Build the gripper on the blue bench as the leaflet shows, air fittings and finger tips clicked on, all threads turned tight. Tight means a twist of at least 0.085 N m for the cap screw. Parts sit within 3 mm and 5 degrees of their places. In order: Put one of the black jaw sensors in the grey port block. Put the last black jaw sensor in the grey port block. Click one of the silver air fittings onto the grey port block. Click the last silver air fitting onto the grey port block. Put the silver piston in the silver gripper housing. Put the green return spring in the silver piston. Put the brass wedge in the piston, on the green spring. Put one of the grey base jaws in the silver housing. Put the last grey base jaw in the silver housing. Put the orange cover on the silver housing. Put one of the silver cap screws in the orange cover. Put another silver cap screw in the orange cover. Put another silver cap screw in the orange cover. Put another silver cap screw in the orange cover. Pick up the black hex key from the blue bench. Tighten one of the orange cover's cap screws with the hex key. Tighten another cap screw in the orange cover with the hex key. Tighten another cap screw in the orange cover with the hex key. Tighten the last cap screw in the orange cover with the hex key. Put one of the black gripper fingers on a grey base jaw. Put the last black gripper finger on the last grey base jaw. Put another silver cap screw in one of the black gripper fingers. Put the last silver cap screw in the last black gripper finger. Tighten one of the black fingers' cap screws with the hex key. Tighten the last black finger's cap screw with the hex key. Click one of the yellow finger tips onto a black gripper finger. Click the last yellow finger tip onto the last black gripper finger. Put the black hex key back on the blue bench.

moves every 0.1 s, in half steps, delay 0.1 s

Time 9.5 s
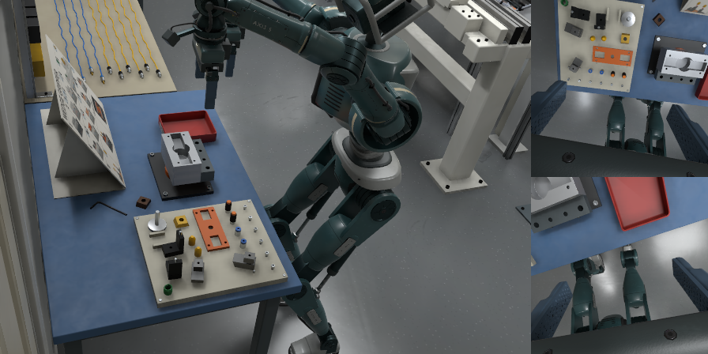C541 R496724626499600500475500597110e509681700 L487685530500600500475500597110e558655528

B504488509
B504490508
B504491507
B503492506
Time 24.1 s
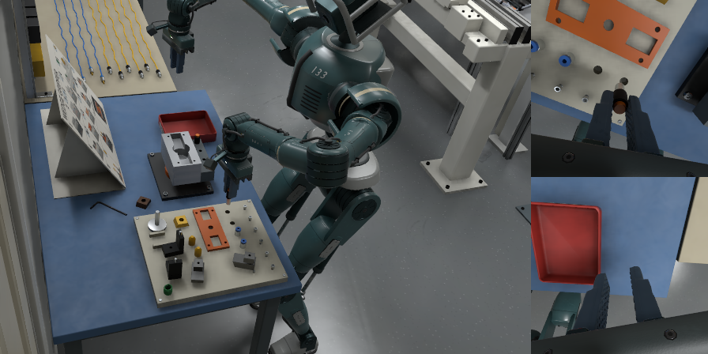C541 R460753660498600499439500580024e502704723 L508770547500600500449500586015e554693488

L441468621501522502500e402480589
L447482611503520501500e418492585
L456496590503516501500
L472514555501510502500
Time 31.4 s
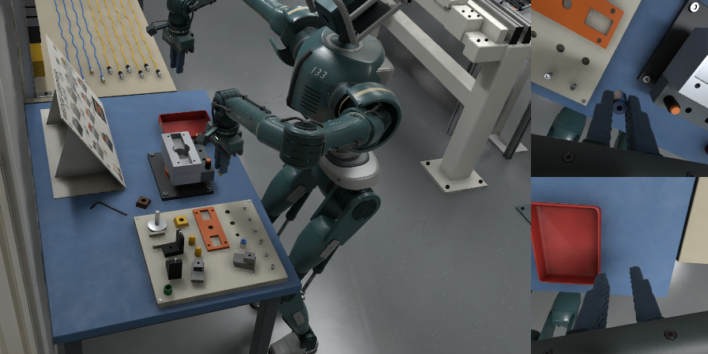C541 R460753660499600499439500580024e502704723 L501764562500600500444500583015e539690500

L448488617501526502500e428502600
L452502608500524500500e439510596
L462528583501518502500
L476550553501512502500
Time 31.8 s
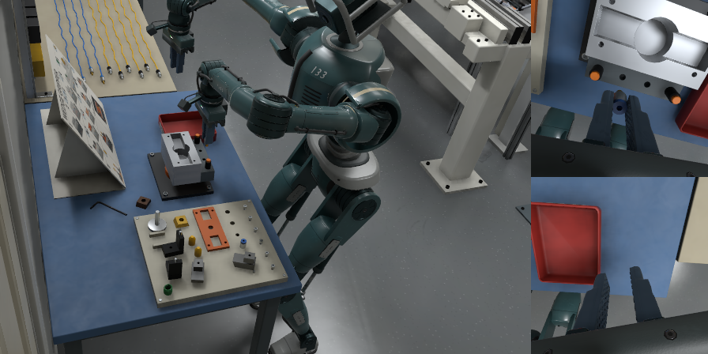C541 R460753660498600499439500580024e502704723 L490761588500600499461501592015e522690522

L488552524
L496540505
L499522498
hold
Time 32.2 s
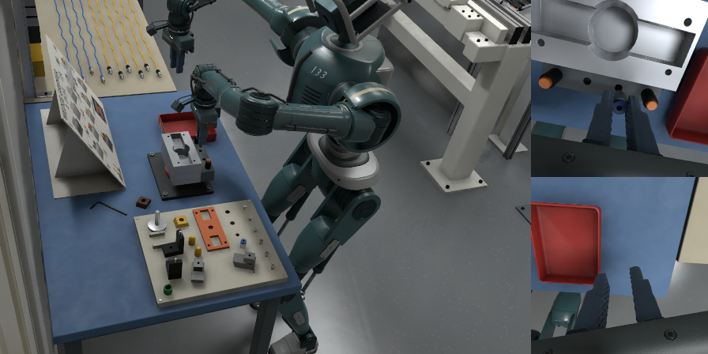C541 R460753660499600499439500580024e502704723 L487771596500600500466500594015e518696530

hold
hold
L499504498
L500508500
L500508500
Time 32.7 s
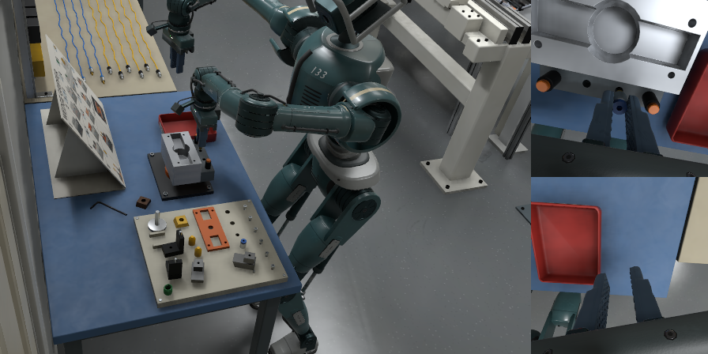C541 R460753660499600499439500580024e502704723 L487772595500600500466500594015e518697530

L500508500
L500508500
L500508500
hold
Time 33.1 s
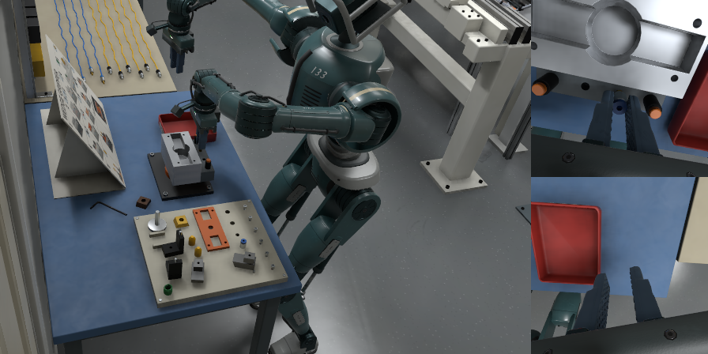C541 R460753660499600499439500580024e502704723 L486774595500600500466500594015e517698530

hold
hold
L500508500
L500516500
L500518500
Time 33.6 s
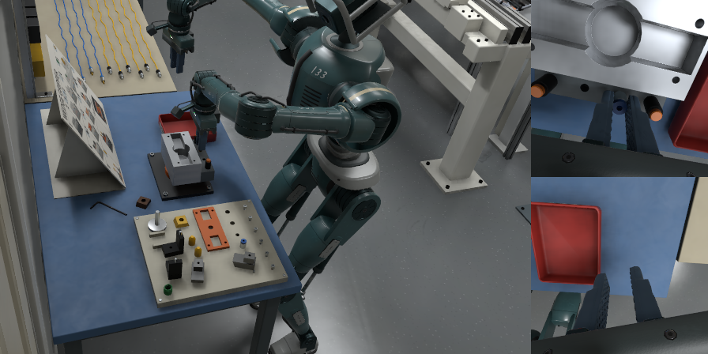C541 R460753660499600499439500580024e502704723 L486775595500600500466500594015e517699530

L500518500
L500524500
L500528500
hold
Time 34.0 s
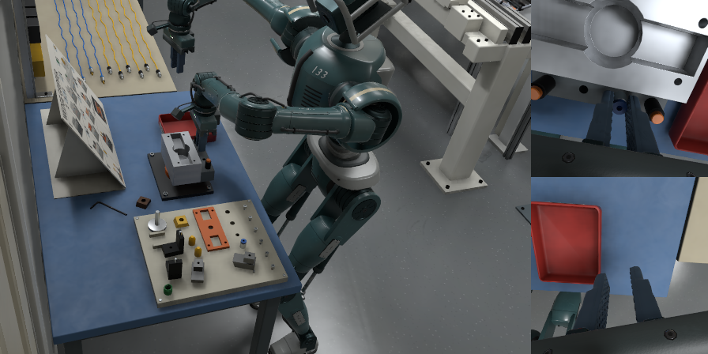C541 R460753660498600499439500580024e502704723 L486776595499600500466500594015e517700530

hold
hold
L500508500
L500498500e501490502
L500496500
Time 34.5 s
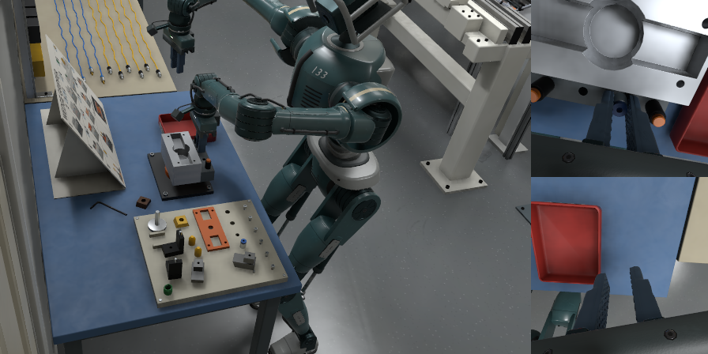C541 R460753660498600499439500580024e502704723 L486777595499600500466500594015e517700530

hold
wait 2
L500498500
L500500500502500499510
L500500500502500499505
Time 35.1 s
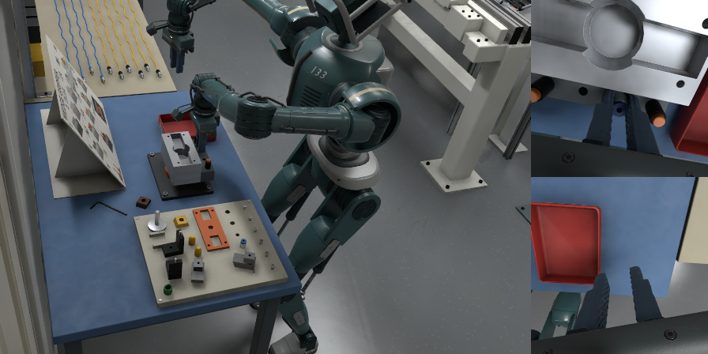C541 R460753660499600499439500580024e502704723 L486777595500600500466500594015e517699530

hold
hold
hold
hold
L500484500
